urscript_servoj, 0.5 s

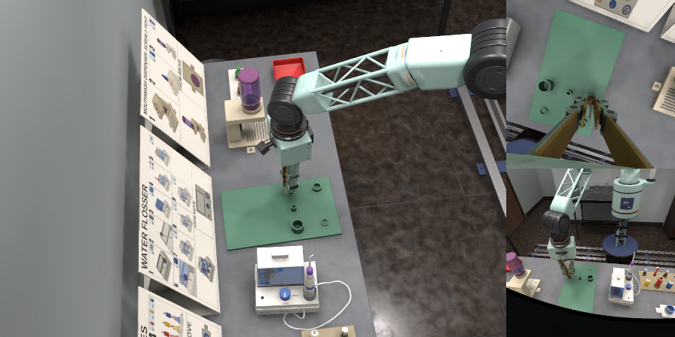R joints 20 72 51 0 57 -32, 1018 -368 52, 0 -1 -100, 21 -98 1, 14. Torso joints 216. Camera 1123 667 1546, 0 -59 -81, -99 9 -6
servoj([0.3557, 1.2536, 0.8818, -0.0038, 1.0001, -0.5610])
rq_move(235)
set_torso([0.216])

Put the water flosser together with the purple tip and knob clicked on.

servoj([0.3532, 1.2014, 0.8955, -0.0001, 1.0361, -0.5258])
rq_move(255)
